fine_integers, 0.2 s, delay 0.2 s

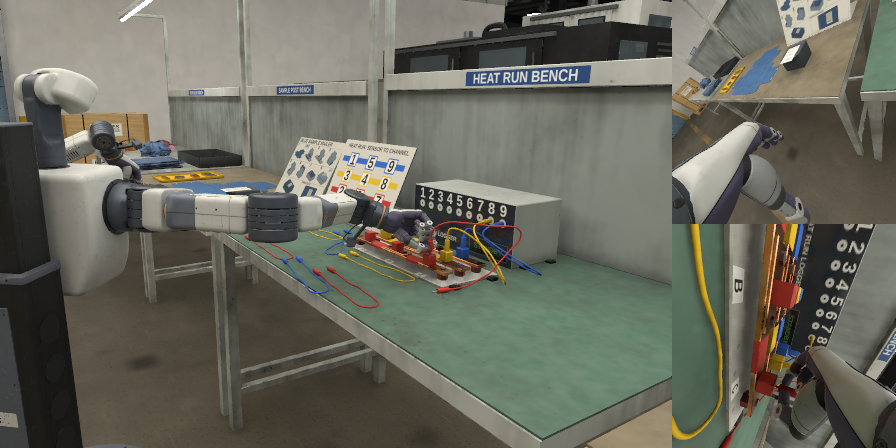R 250 -856 891, -46 -75 -47, 84 -54 4, 0, tips 17 37 106, 18 57 109, 7 45 63, -10 43 56, -22 41 51. L 582 129 944, 0 0 -100, -100 0 0, 96, tips 15 12 123, 21 -106 124, 4 -106 125, -13 -107 122, -28 -104 102. Base. Camera -1006 -824 1252, 96 16 -23, 16 -99 0
25003,-85573,89086,20500,10934,-11982,0,1651,3670,10598,1833,5735,10887,677,4511,6327,-997,4275,5642,-2216,4126,5132,58169,12854,94412,22212,-22201,12,9600,1511,1199,12309,2107,-10566,12423,401,-10620,12530,-1251,-10689,12154,-2812,-10438,10221,0,0,0

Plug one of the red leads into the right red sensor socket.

25043,-85737,88164,19672,11887,-11515,0,2144,5970,8999,2337,3428,9086,678,4517,6316,-1007,4248,5660,-2117,4224,5123,58198,12776,94420,22220,-22204,1,9600,1511,1199,12309,2107,-10566,12423,401,-10620,12530,-1251,-10689,12154,-2812,-10438,10221,0,1,0
